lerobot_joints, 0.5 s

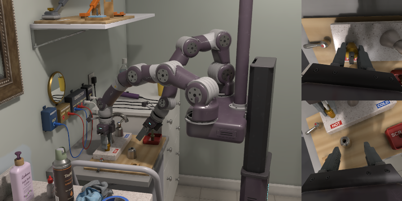R joints -43 8 78 80 -114 28 -23, 401 -4 130, 58 -3 -81, -5 -100 0, 62. L joints -15 69 17 48 0 44 -168, 574 52 72, 1 -1 -100, -4 -100 0, 31. Torso joints 828. Base. Camera -241 1446 782, 36 -89 -29, -93 -38 -1
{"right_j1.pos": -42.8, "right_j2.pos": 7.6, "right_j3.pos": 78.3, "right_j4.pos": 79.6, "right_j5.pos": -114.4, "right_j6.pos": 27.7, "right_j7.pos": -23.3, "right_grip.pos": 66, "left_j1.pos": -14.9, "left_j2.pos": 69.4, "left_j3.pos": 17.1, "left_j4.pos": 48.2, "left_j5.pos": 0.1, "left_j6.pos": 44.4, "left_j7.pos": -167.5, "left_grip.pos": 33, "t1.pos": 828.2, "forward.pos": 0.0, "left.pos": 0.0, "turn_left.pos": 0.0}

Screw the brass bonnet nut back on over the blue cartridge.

{"right_j1.pos": -42.7, "right_j2.pos": 7.7, "right_j3.pos": 78.3, "right_j4.pos": 79.5, "right_j5.pos": -114.4, "right_j6.pos": 27.6, "right_j7.pos": -23.3, "right_grip.pos": 66, "left_j1.pos": -14.7, "left_j2.pos": 70.0, "left_j3.pos": 16.6, "left_j4.pos": 47.6, "left_j5.pos": 0.6, "left_j6.pos": 45.6, "left_j7.pos": -169.0, "left_grip.pos": 46, "t1.pos": 828.2, "forward.pos": 0.0, "left.pos": -0.1, "turn_left.pos": 0.0}
